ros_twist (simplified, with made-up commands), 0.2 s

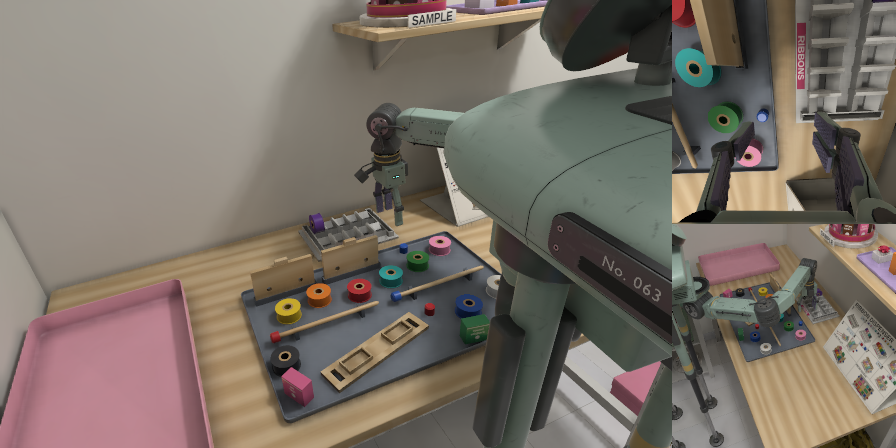R 765 -9 106, 0 -6 -100, 100 4 0, 74. Base. Camera -148 392 668, 83 -23 -51, -30 -95 -7

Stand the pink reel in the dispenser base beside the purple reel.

twist: {linear: {x: -0.096, y: -0.112, z: -0.021}, angular: {x: -0.72, y: -0.03, z: -0.03}}
gripper: {position: 0.074}
cmd_vel: {linear: {x: 0.000, y: 0.000}, angular: {z: 0.00}}
